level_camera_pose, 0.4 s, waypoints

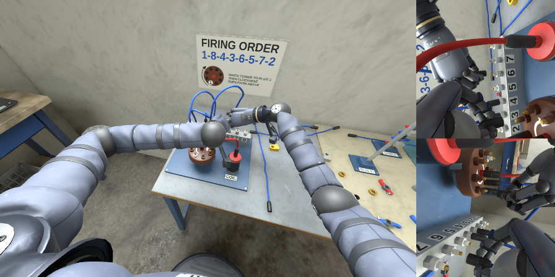R 111 484 551, -21 62 76, -96 1 -27, 10, tips 16 33 124, 24 58 125, 7 58 126, -10 42 56, -22 42 51. L 11 464 462, -46 70 55, -79 -4 -62, 10, tips 15 -33 124, 24 -58 126, 6 -59 125, -10 -43 56, -22 -42 51. Base. Camera 639, 0 74 67, 100 0 0
R528621388479562576404501473010t500500500i500500500m500500500r500500500l500500500 L503616366454570555421496438010t500500500i500500500m500500500r500500500l500500500 B500500500

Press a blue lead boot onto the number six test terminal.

R526621389480562576404502473000t502517495i498492497m499491496r500501500 L501618366454570555421496438000t502482494i498510497m500508496l501500500
